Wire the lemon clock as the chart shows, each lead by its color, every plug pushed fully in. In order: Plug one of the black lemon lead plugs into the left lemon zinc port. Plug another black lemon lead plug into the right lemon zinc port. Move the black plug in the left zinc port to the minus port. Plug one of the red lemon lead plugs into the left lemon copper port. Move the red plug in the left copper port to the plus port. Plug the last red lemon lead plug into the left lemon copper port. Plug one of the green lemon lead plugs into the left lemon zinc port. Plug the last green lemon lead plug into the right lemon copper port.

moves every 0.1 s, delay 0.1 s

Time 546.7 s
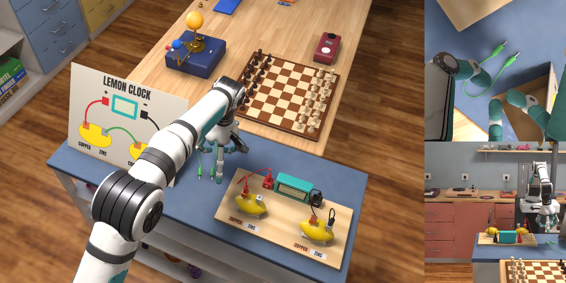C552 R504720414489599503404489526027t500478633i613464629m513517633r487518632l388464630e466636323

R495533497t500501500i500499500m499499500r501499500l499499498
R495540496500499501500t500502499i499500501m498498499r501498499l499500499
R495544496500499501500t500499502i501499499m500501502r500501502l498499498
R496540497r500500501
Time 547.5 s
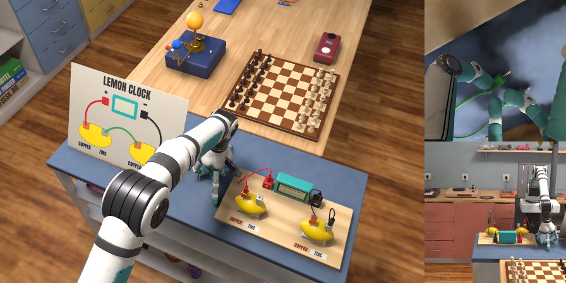C552 R501749413488599503404488524023t500481633i613463629m511515633r489516632l389464631e467643328

hold
hold
Rt500502500m499499500r501499500l498499498
Rt500505500m497497500r503496500
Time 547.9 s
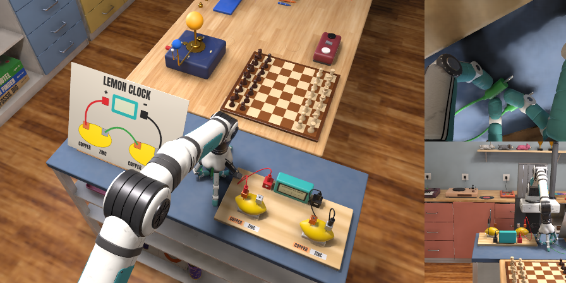C552 R501750413488599503404488524022t500481633i613463629m511515632r489516632l389464631e468644329

Rt500505500
Rt500505500m497497501r503496500
Rm497497501r501498500
Rt500499500m497497501r499500500
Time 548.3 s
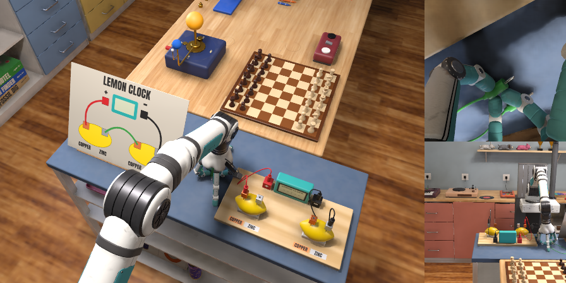C552 R501750413488599503404488524014t500486633i613463629m509512632r491513633l388464630e468644329

Rt500503498m499499498r502497498
Rt500508494i496502504m496495494r505493494l502500501
Rt500514489i494502505m494491490r508489490l505501504
Rt500515488i494502505m493489490r508488490l507502506
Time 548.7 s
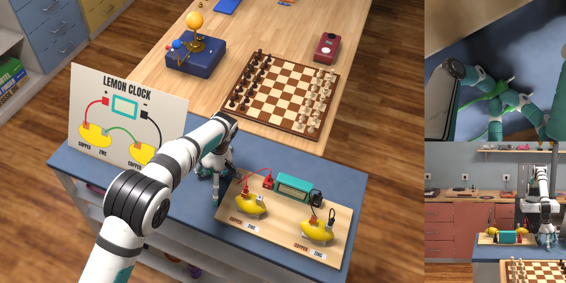C552 R501750413488599503404488524011t500487632i612463630m507511632r492512632l388464630e468644329

Ri494502505l508503507
Rt500512490i494502505l507502506
Ri494502505l507502506
Ri494502505
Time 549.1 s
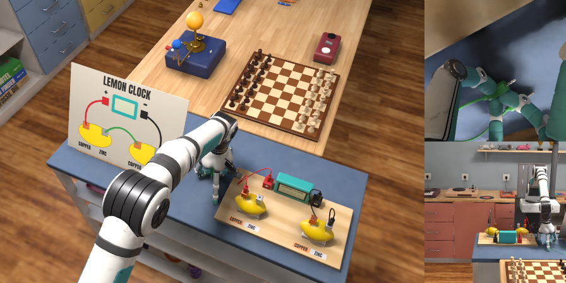C552 R501750413489599504404488524009t500489631i609465633m507511632r493512632l393465634e467644329

hold
R499501498
R499494498
R499485498500500501500t500512491i494502505m494488490l506502504
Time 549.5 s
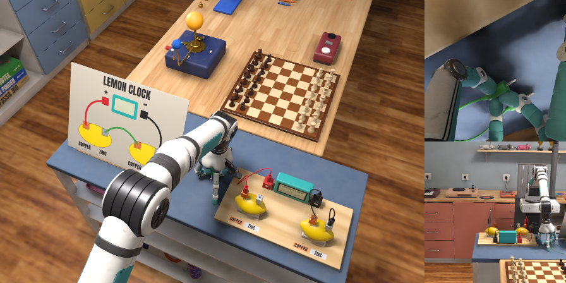C552 R501749413489599503404489524009t500489631i607465634m507511632r493512632l395466636e467643328

R500474498502500500500i494502505
R501464497506501499500i494502504
R501455496513502498500i496501503r506488490
R501450494520504496500
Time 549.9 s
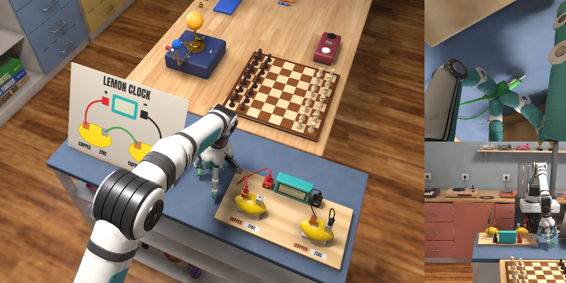C552 R501738413490599510404488524009t500489631i600468640m507511632r493512632l405469643e466637324

R502448493525505493500i498500501m495488490
R502449493527506491500i500499500
R502449493528508489500
R501447493529510485500i500501500m495487490
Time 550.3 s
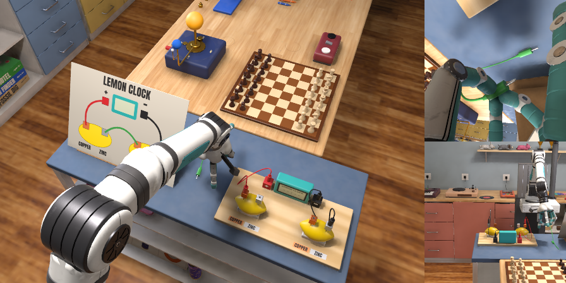C552 R502713411507586550405490529009t500489631i599467640m507511632r493512632l405469643e455614299

R499445493530511481500i500501500
R499445492529512479500
R499446491528512480500i499500500
R497444491528512480500
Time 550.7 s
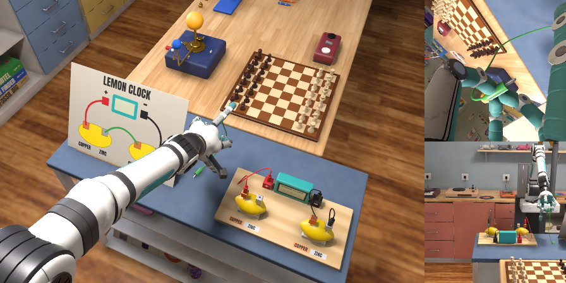C552 R503689409538552576410503543009t500489631i598468641m507511632r493512632l405469643e443605281

R495444491526512480500i497501502m495487489
R493447491522511482500i496501502
R491453492518510485500
R490463494514507489500
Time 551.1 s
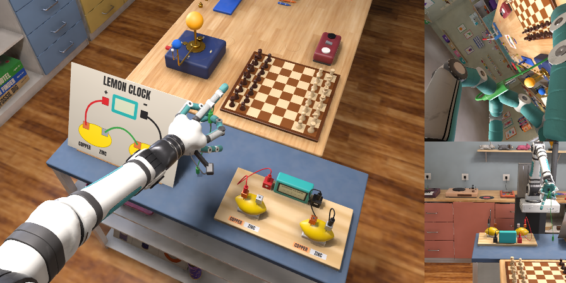C552 R501668406558517580419509557009t500489631i595469643m507511632r493512632l405469643e438604274

R490473496510504493500t500512491i497501501
R492483497506502496500
R494489498504502498500i497501501r506487490
R497494498502501499500
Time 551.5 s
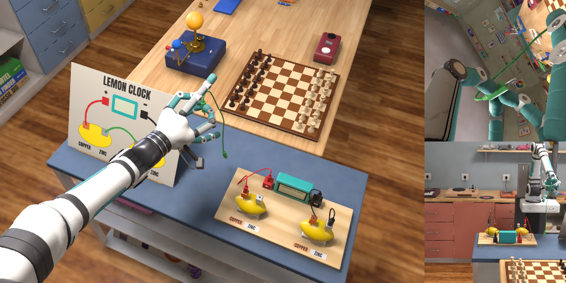C552 R496657404564501577423509564009t500489631i591471644m507511632r493511632l405469643e436603271

hold
hold
hold
hold
